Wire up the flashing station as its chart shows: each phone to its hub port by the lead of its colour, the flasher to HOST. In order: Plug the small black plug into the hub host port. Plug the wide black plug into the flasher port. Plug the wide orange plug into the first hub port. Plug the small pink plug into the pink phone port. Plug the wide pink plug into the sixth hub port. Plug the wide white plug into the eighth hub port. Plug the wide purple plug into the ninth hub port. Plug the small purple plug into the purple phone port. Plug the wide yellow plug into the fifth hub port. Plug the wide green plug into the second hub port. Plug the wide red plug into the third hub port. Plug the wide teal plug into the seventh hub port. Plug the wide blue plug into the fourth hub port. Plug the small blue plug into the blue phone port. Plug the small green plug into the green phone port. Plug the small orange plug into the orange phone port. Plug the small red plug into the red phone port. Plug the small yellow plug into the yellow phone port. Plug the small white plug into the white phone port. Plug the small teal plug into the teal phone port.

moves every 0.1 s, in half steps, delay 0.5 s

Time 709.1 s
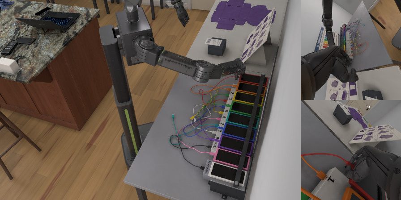C545 R601814597506600498535500594003t517528591i516549592m506538552r492537547l482535543e538741536 L528761678535594501496500600015t514480591i514441592m506463562r492466556l483467550e455721744

hold
hold
R506498489496500502500
R507498491489496504500
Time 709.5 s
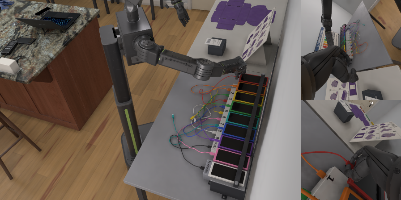C545 R602814597505600495535503594001t518530591i516549591m506538552r492537547l482535543e539741537 L528761679535594501496500600015t514480591i514441592m506463562r492466556l483467550e455721744

R507496491484496508500
R507494491481498508500
R507494491485500506500
R509496489494502501500
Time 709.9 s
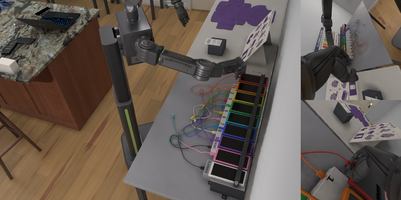C545 R602814597505600495535503594001t518530590i516549591m506538552r492537547l482535543e539741537 L528761679535594501496500600015t514480591i514441592m506463562r492466556l483467550e455721744

R507500488519502492500
R507504488539502482500
R507506485536500483500
R508504486e486520479
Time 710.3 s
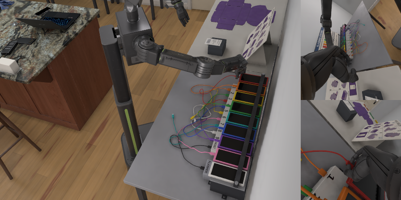C545 R602814597501599486532512594002t518529591i516549591m506538552r492537547l482535543e540739540 L528761679535594501496500600015t514480591i514441592m506463562r492466556l483467550e455721744

R509500489504502498500t498521485i506476479
R510496490495502503500
hold
hold
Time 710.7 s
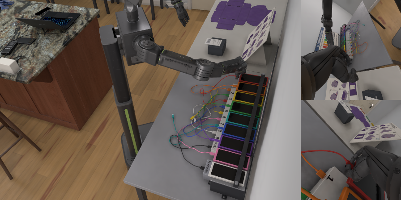C545 R602814597507600501533497594001t518530590i516549591m506538552r492537547l482535543e537744535 L528760678535594501496500600015t514480591i514441592m506463562r492466556l483467550e455721744

R509496489497502500500
hold
hold
hold
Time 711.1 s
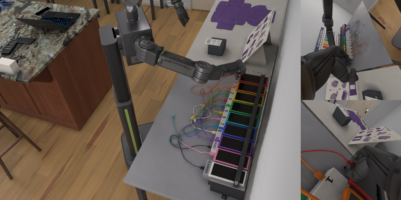C545 R602814597507600501533496594001t519530590i515549591m506538552r492537547l482535543e537743535 L528761679535594501496500600015t514480591i514441592m506463562r492466556l483467550e455721744

Rt497521486i506476478
R507498488497496500500
R507498485493490502500
R507498485488486506500
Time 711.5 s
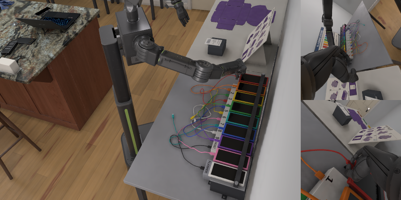C545 R602814597507600500533497594001t519530590i515549591m506538552r492537547l482535543e538742535 L528761679535594501496500600015t514480591i514441592m506463562r492466556l483467550e455721744

R508496486483490509500
R508496486481496508500
hold
R508498486505500497500t500522482i506477481
R507502485531500486500
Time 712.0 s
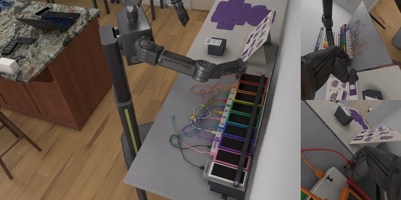C545 R602814597506600498529501596001t518531590i515549591m506538552r492537547l482535543e538742537 L528761679535594501496500600015t514480591i514441592m506463562r492466556l483467550e455721744

R506504482540500481500
R506504482
R508502486508502496500t499520485i506476481
R509496489484502508500
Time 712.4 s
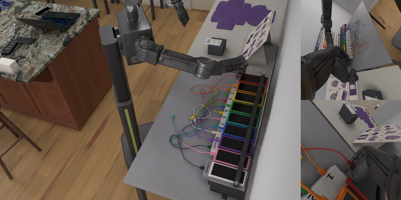C545 R602814597503600491527507596001t519530590i515549591m506538552r492537547l482535543e540741539 L528761679535594501496500600015t514480591i514441592m506463562r492466556l483467550e455721744

R507494491473502512500
hold
R507496488
hold
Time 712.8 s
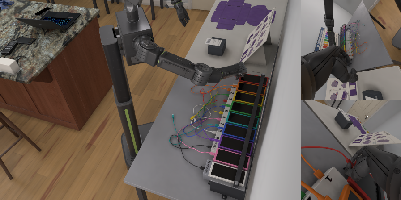C545 R602815596510599508526489596000t520533588i515550591m506538552r492537547l482535543e536747534 L528761678535594501496500600015t514480591i514441592m506463562r492466556l483467550e455721744

hold
hold
R505498491t499515490i505480486
R502498494t499506497i502492496
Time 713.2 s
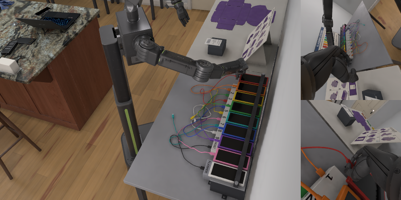C545 R603814596506600497527501596000t520532589i515550592m506538552r492537547l482535543e538743537 L528761679535594501496500600015t514480591i514441592m506463562r492466556l483467550e455721744

R500498497500500500500t500499500i500501500
R496500499500502500500
R488502503501508498500t499498500i499502500e502488494
R480504510503516500500t499498500i499502500
R472502513503522500500t498493501i499505500m500499501r500499501l500499501
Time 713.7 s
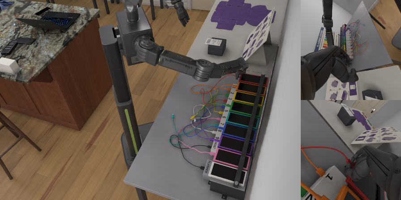C545 R603814596506600496527502596000t521532589i515550592m506538552r492537547l482535543e538743537 L528761679535594501496500600015t514480591i514441592m506463562r492466556l483467550e455721744

R468504515503522500500t496491501i499505500m500499505r500498504
R476500511503516500500t496494501i500503500m500498506r500499503l500498504
R485500506t496497500m500499506r500498505l500499503
Rt497500500m499500505r500500503
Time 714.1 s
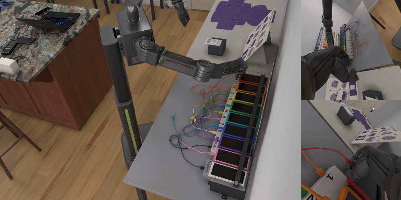C545 R602815597506600497531501595004t520529589i515553592m506538552r492537547l482535543e538741536 L529761678534594501496500600015t514480591i514441592m506463562r492466556l483467550e455721744

Rr500500503l500501503
Rm500500503r500500502
hold
R497500500t500505500i500495500m500500501r500499502l501499502
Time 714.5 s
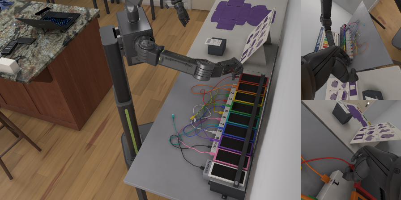C545 R598815599506600497540500592012t516522590i514557592m506536558r492535551l482533546e538738534 L528761678535594501496500600015t514480591i514441592m506463562r492466556l483467550e455721744

hold
R499502502i500495500
R499500502i501494500
Ri501494500
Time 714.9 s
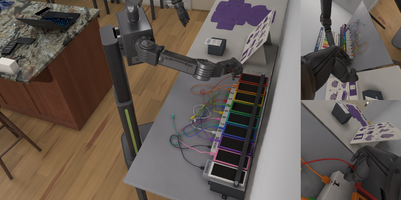C545 R598815599506600498540500592012t515522590i514557592m505537562r492534554l482534549e538738534 L529761678534594501496500600015t514480591i514441592m506463562r492466556l483467550e455721744

Rt500501500i501494499
Rt500502500i501494499
Rt500503500i501495499
Rt500504500i500496500
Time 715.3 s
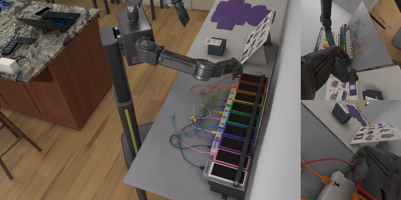C545 R598816599505600498540500592005t515527590i515551592m505537562r492534555l482533550e538739534 L528761678535594501496500600015t514480591i514441592m506463562r492466556l483467550e455721744

Rt500505500i499500500
R498496499t500505497i500495497m500500499r500500499l500500499
R500492497t501511494i502489493m500500497r500500498l500500498
R502490494t502515490i504485489r500500497
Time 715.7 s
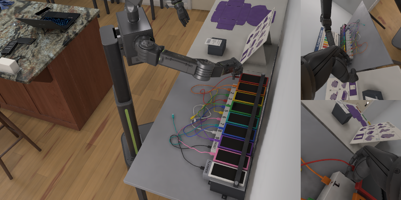C545 R598816600505600498540500592000t515528591i516544592m505537562r492534555l482533550e538739534 L528761678535594501496500600015t514480591i514441592m506463562r492466556l483467550e455721744

R506492492t501512493i502488492m500500497l501500498
R509494492t501514492i503487490m500500497r500500498l501500498
R513496493t501515492i503486490r500500498
R516496492t501515491i503485489m500500497r500500498l500500498
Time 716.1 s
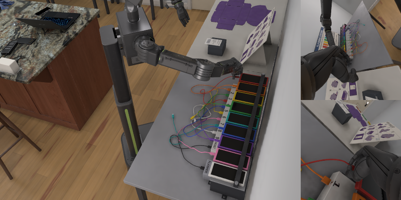C545 R598815599505600498540500592000t515531590i516543591m505537561r492534555l482533549e538738534 L528761678535594501496500600015t514480591i514441592m506463562r492466556l483467550e455721744

R517500491t501516490i503485488r500500498l500500498
R517502488i504484488m500500498r500500498
R514500486m500500498r500500498l500500498
hold
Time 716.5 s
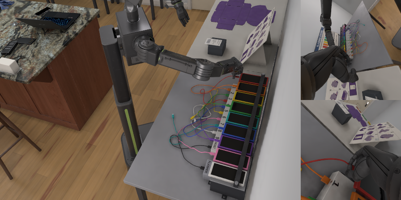C545 R598814599505600498540500592000t516531590i516543592m505537557r492534552l483533547e538739534 L528761678535594501496500600015t514480591i514441592m506463562r492466556l483467550e455721744

hold
Rm500501498r499501499l500501499
hold
hold
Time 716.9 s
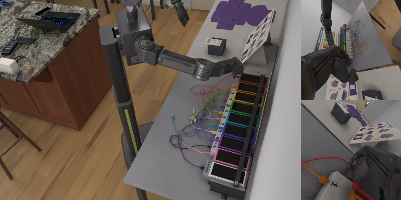C545 R599815599505600497540500592000t518531590i516543592m505537555r492533550l482533545e538740535 L528761679535594501496500600015t514480591i514441592m506463562r492466556l483467550e455721744

R510498487r500501499l500501500
R507498491t498510494i502491492m500500502r500500501l500500501
Rt497499500i500503498m500499506r500500505l500499503
R501498496t497492501i499513499m500500506r500499504l500499505
R500498500t496489502i498514500m500499507l500499503
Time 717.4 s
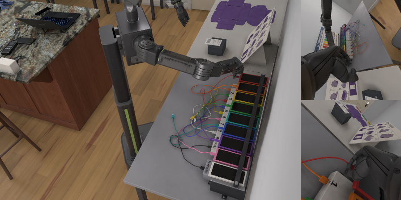C545 R599815599505600497540500592000t518532590i516543592m505538552r491534548l482534543e538740535 L528761679535594501496500600015t514480591i514441592m506463562r492466556l483467550e455721744

R499498502500500500500t496488502i498514501m500500505r500500502
R496500502t496492500i499505501l500500501
R493498502i499500500r500500502
R492498501t500501499i500498500r500500502l501500501
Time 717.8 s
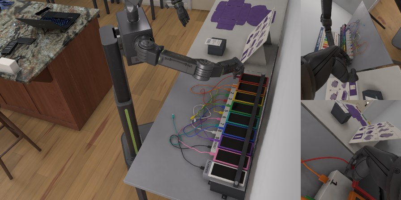C545 R600815599505600497540500592000t517531590i516547590m505537557r491534552l482533546e538739535 L528761678535594501496500600015t514480591i514441592m506463562r492466556l483467550e455721744

R490496500t501503500l501500501
R490498497t501503500l501500501
R491498495r500500501l500500501
Rl500500501
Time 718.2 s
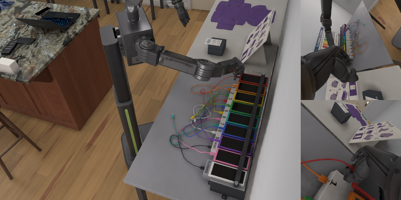C545 R600815599505600497540500592016t513519591i514558592m505537562r492534553l481533548e538739535 L529761678534594501496500600015t514480591i514441592m506463562r492466556l483467550e455721744

hold
hold
Rt500502500i500497500
R496496499t500504500i500495500
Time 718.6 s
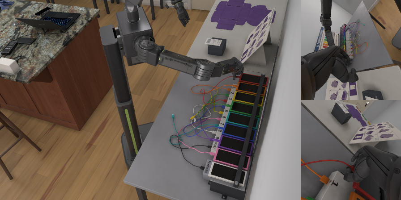C545 R598815599505600497540500592013t514522591i514557591m505537562r492534555l482533549e538739534 L528761678535594501496500600015t514480591i514441592m506463562r492466556l483467550e455721744

hold
Rt500503500i500495500
Rt500502500i500495500
Rt500502500i500495500
Rt500502500i500495500
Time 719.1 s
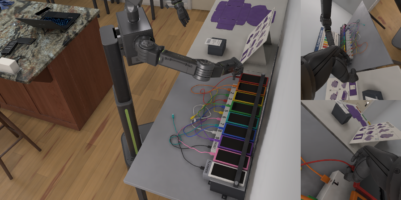C545 R598815599505600497540500592010t514524591i514555592m505537562r492534556l482533550e538738534 L528761678535594501496500600015t514480591i514441592m506463562r492466556l483467550e455721744

Rt500502500i501495500
Rt500503500i501495500
Rt500504500i501496500
R500500500t500505499i500497499
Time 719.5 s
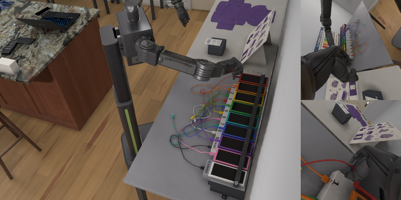C545 R598814599505600497540500592004t514527591i515549592m505537562r492534556l482533550e538738533 L528761678535594501496500600015t514480591i514441592m506463562r492466556l483467550e455721744

R503500500t501504497i501495497
R508498496t501505497m500500499r500500499l500500499
R513496493i501494497m500500498r500500498
R516498492t500506497l500500498
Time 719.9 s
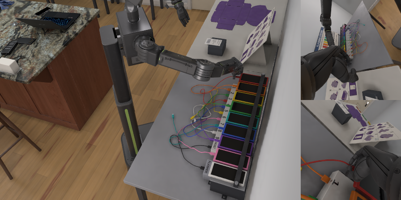C545 R598814599505600497540500592000t514530591i516544592m505537562r492534556l482533550e538738533 L528761678535594501496500600015t514480591i514441592m506463562r492466556l483467550e455721744

R513500493i500494496m500500498r500500498
R512500491500502497500t499508496i501493495
hold
Rt498509496i502492495m500500499r500501499l501501499
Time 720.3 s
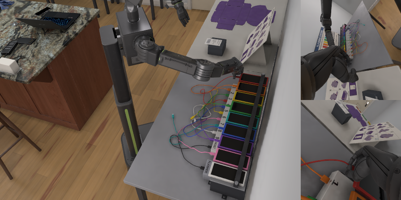C545 R599814599505600497540500592000t516530591i517543592m505537561r492534555l482533549e538739534 L528761678535594501496500600015t514480591i514441592m506463562r492466556l483467550e455721744

Rt498510495i501491494
hold
Rt498511494i502490493m500500499r500500499l500500499
hold
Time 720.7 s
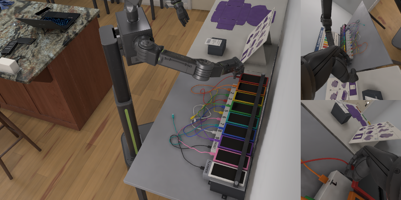C545 R600814599506600497540500592000t518530591i516543592m505537559r492534553l482533548e538740535 L528761679535594501496500600015t514480591i514441592m506463562r492466556l483467550e455721744

Rt498512493i501489492m500500499
R506498492t498510494i501491493 L497506495500506500500t500499499i500502499
R501498496t497502497i500501497m500500502r500500501l500500501 L492518491500518503500t500493498i501507498m500500499r500500499l500500499
R498498499t496493500i498512499m500500504r500499503l500499503 L483538486502538507500t500499500i500502500m500500501r499500500l499500500
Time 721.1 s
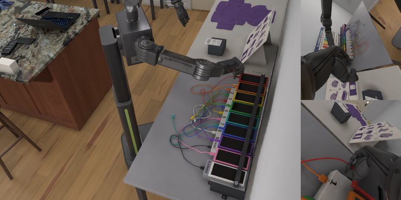C545 R600814599506600497540500592000t518531591i517543592m505537558r492535552l482534547e538740535 L528761678535594501496500600015t514480591i514441592m506463562r492466556l483467550e455721744

R497498500t496489500i497515500m500500504 L472562481503562510500t501493498i501506498m500500499r500500498l500500499
R489488504t496488501i498516501m500500503 L462582478503582512500t500502501i499498501m500500501r500500501l500500501
R477472507t496490501i499508501r500500502l500500501 L454594474504594514500
R458460505498500499500t499496500i500502500e495454473 L450598473506600515500r500500501e589526474
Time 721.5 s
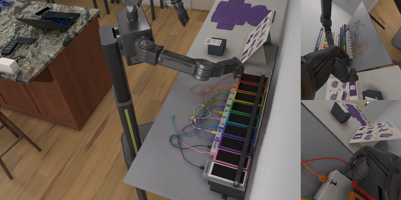C545 R600815599506600497540500592000t518531590i517544591m505537558r492534552l482534546e538739535 L528762678534594500499500600012t514478590i514443591m506463562r492466555l483467550e455721744

R442458493498500496500t500501500e488446463 L447598471510602513500e602526468
R440466483497500495500e484448459 L447600471513602513500i500499500e609514458
R449478478498500496500e483464464 L448600469514602511500e619496446
R446488468498498493500 L451598472517600508500e628476431
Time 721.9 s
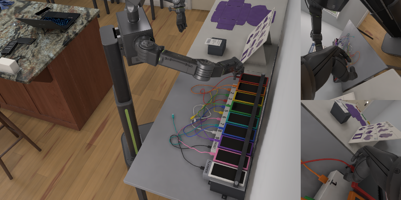C545 R599813599506600497541500591017t514519590i514560591m505537562r492533555l482533549e538737533 L523774675526596489539500592010t514476590i515445591m506464562r492467556l482467550e463725743

R431490451495498491500 L453594476516598505500e627476419
R405486430494500485500 L458582479515584504500e609480420
R380480413492500481500 L464562484512566501500e583490430
R363478405492500478500 L475540490508544499500e555498449
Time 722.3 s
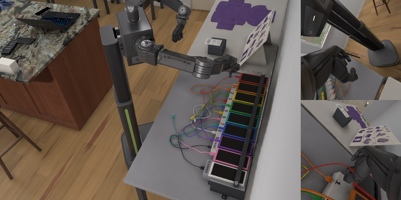C545 R590807598510599496541500591016t514520590i514559591m505537562r492533556l482533550e536729527 L513791670511598484584500555012t514478590i514443591m506464562r492466556l482467550e480728737

R361480406490500477500 Le529500472
R377490416490500480500
R404504435492500484500 L496502502500502500500
R437512458493500489500
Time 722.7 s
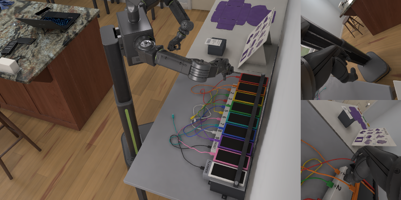C545 R577806587517598492540500591016t514520590i514559591m505537562r492533556l482533550e526726514 L507806666501599489600500507012t514478590i514443591m506464562r492466556l482467550e498724724

R466510478
hold
hold
hold
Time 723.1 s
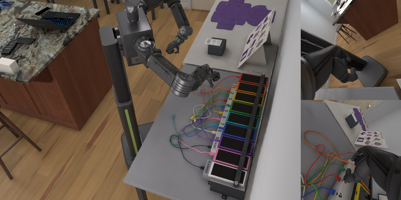C545 R557803572529595488540499591016t514520590i514559591m505537562r492533556l482533550e505728497 L505808665500600491600499497012t514478590i514443591m506464562r492466556l482467550e502724721

hold
hold
L499500502
L498500503
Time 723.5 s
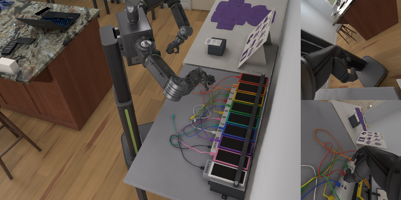C545 R554805570531594486540500592016t514520590i514559591m505537562r492533556l482533550e501729495 L505808665500600491600500497012t514478590i514443591m506464562r492466556l482467550e502724721

hold
hold
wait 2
B501498495
B502494485
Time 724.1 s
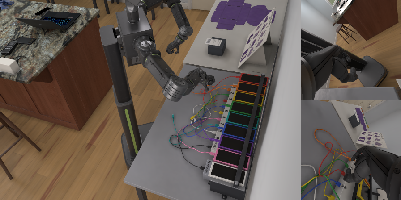C545 R554805570531594486540500592016t514520590i514559591m505537562r492533556l482533550e501729495 L505808666500600491600500497012t514478590i514443591m506464562r492466556l482467550e501724721

R498500499 B504490474
B505486464
B506482454
B507479445
B508476438
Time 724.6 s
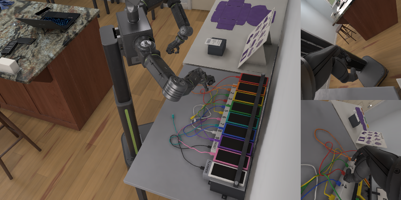C545 R553804567531594485542500591016t514520590i514559591m505537562r492533556l482533550e499729493 L506809664500600491600500495012t514478590i514443591m506464562r492466556l482467550e504724719

B508473432
B509471427
B510470423
B510469421
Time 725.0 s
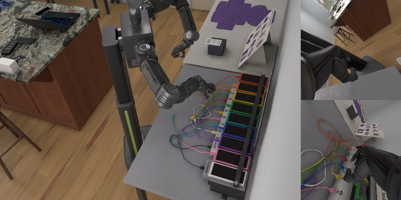C545 R550805545529594481554500584016t514520590i514559591m505537562r492533556l482533550e487729479 L517809648499600491598500482012t514478590i514443591m506464562r492466556l482467550e522724703

B509468420
B509469421
B509470423
B509471427
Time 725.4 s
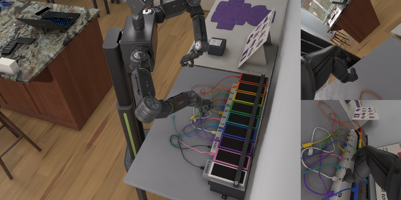C545 R539805512524594476571500571016t514520590i514559591m505537562r492533556l482533550e463729461 L528808619497600491592500461012t514478590i514443591m506464562r492466556l482467550e545724672

B509473433
B508477440
B507480447
B506483455
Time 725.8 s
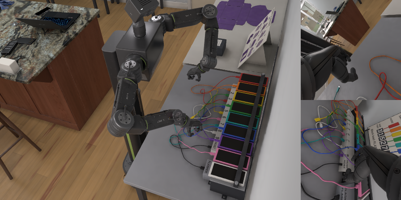C545 R518805478518594471585500552016t514520590i514559591m505537562r492533556l482533550e432729448 L533808585495600493580500441012t514478590i514443591m506464562r492466556l482467550e563724633

B505486465
B503490476
B502495487
hold
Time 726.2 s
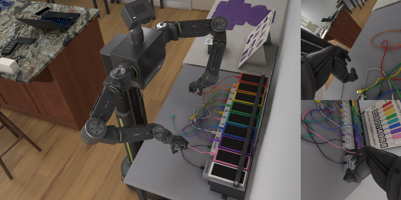C545 R498805456512594468594500535016t514520590i514559591m505537562r492533556l482533550e408729442 L532808558493600494568500427012t514478590i514443591m506464562r492466556l482467550e569724600

hold
hold
hold
hold
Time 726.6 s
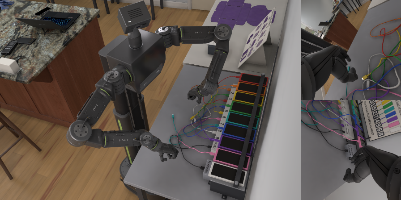C545 R487805448510594467596500528016t514520590i514559591m505537562r492533556l482533550e397729441 L530808547493600494562500422012t514478590i514443591m506464562r492466556l482467550e570724586

hold
hold
hold
L500518503
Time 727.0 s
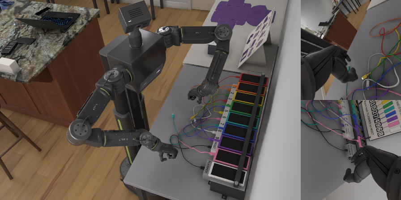C545 R488805449509594467596500528016t514520590i514559591m505537562r492533556l482533550e397729441 L530808548493600494562500422012t514478590i514443591m506464562r492466556l482467550e571724586

L502542501
L500574500
L501594498e492556471
L501592498
